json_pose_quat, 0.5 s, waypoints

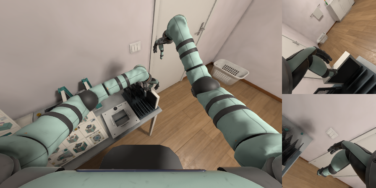R 645 -107 375, 0 -1 -100, 92 40 0, 64, tips 13 1 104, 18 77 106, 4 78 105. L 517 -86 185, 0 0 -100, -47 88 0, 29, tips 13 -18 105, 18 -60 105, 4 -60 105. Base. Head 0 52. Camera 78 -1 706, 61 0 -79, 0 -100 0
{"right": {"position": [0.645, -0.107, 0.375], "rotation": [0.003, 0.548, 0.837, -0.003], "gripper": 0.064, "thumb": [0.013, 0.001, 0.104], "index": [0.018, 0.077, 0.106], "middle": [0.004, 0.078, 0.105]}, "left": {"position": [0.517, -0.086, 0.185], "rotation": [0.000, -0.243, 0.970, 0.000], "gripper": 0.029, "thumb": [0.013, -0.018, 0.105], "index": [0.018, -0.060, 0.105], "middle": [0.004, -0.060, 0.105]}, "base": [0.000, 0.000, 0.000], "head": [-0.001, 0.899]}

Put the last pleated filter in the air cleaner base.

{"right": {"rotation": [0.003, 0.548, 0.836, -0.003], "thumb": [0.013, 0.001, 0.105], "index": [0.018, 0.078, 0.106]}, "left": {"position": [0.520, -0.085, 0.152], "gripper": 0.030}, "base": [0.000, 0.000, 0.001], "head": [-0.001, 0.897]}
